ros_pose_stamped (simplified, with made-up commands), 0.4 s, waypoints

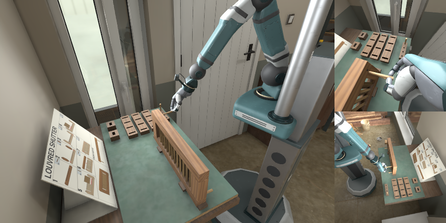R 344 391 165, -24 65 -72, 82 -27 -51, 0, tips 17 36 106, 19 55 108, 6 44 63. Base. Camera -226 881 649, 66 -53 -53, -65 -76 -5
pose: {position: {x: 0.3439, y: 0.3906, z: 0.1651}, orientation: {x: -0.793, y: -0.480, z: -0.074, w: 0.367}}
gripper: {position: 0.0000}
thumb: {thumb_x: 0.0173, thumb_y: 0.0355, thumb_z: 0.1058}
index: {index_x: 0.0187, index_y: 0.0545, index_z: 0.1079}
middle: {middle_x: 0.0064, middle_y: 0.0444, middle_z: 0.0630}
base: {forward: 0.0000, left: 0.0000, turn_left: 0.000}

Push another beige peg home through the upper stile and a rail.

pose: {position: {x: 0.3448, y: 0.3940, z: 0.1649}, orientation: {x: -0.801, y: -0.465, z: -0.073, w: 0.371}}
gripper: {position: 0.0005}
thumb: {thumb_x: 0.0178, thumb_y: 0.0404, thumb_z: 0.1035}
index: {index_x: 0.0200, index_y: 0.0504, index_z: 0.1054}
middle: {middle_x: 0.0064, middle_y: 0.0445, middle_z: 0.0629}
